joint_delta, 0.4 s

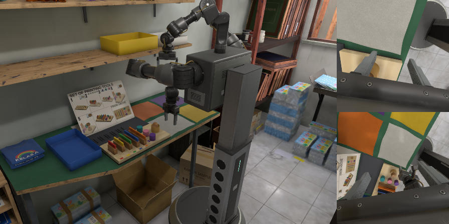R joints 141 -6 -133 102 -33 43 -107, 467 -14 396, -2 0 -100, -80 -60 2, 110. L joints 85 5 -117 128 -71 -20 -58, 316 91 96, 0 1 -100, -100 -2 0, 72. Torso joints 822. Base. Camera -699 1100 895, 64 -62 -46, -69 -72 2

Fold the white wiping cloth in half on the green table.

R428515509544463403825500 L499500499499500499499500 T501 B500500500
